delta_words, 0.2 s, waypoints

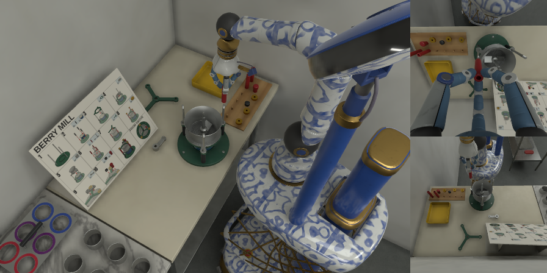R 71 935 866, 0 100 1, -86 0 -50, 11, tips 0 -14 146, 12 6 146, -12 7 146. Base. Camera 1222, 0 82 58, 100 -1 0

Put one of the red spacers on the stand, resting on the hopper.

R right 1 down 6 away 1 tipnear 1 ccw 1 close 11t500514493i480488487m518490489 B500500500
